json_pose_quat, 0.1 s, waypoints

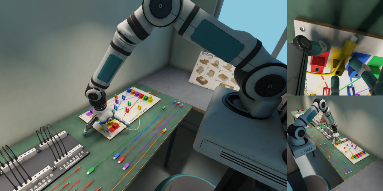R 600 122 793, 1 -20 -98, 70 -70 15, 63, tips 0 -26 146, 112 -36 129, 20 28 147, -34 46 147, -111 -36 129. Base. Camera 162 532 1367, 41 -74 -54, -85 -52 7
{"arm": {"position": [0.600, 0.122, 0.793], "rotation": [0.097, 0.921, 0.375, -0.033], "gripper": 0.063, "thumb": [0.000, -0.026, 0.146], "index": [0.112, -0.036, 0.129], "middle": [0.020, 0.028, 0.147], "ring": [-0.034, 0.046, 0.147], "little": [-0.111, -0.036, 0.129]}, "base": [0.000, 0.000, 0.000]}

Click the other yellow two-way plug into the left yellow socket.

{"arm": {"position": [0.611, 0.130, 0.813], "rotation": [-0.005, 0.912, 0.409, -0.035], "gripper": 0.062, "ring": [-0.034, 0.046, 0.146], "little": [-0.112, -0.037, 0.129]}}
